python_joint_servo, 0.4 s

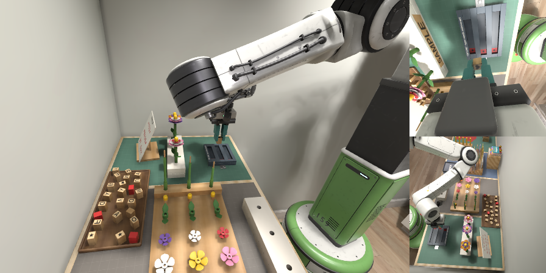R joints -1 71 124 137 128 83 133, 465 -292 124, 0 0 -100, -99 13 0, 19. Torso joints 570. Base. Camera 798 305 508, -35 -79 -49, -93 36 8
arm.servo_j([-0.016, 1.234, 2.159, 2.395, 2.233, 1.456, 2.326])
arm.gripper.move(0.019)
torso.move(0.570)
base.move(0.000, 0.000, 0.000)

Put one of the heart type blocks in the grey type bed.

arm.servo_j([0.010, 1.199, 2.219, 2.338, 2.293, 1.417, 2.370])
arm.gripper.move(0.013)
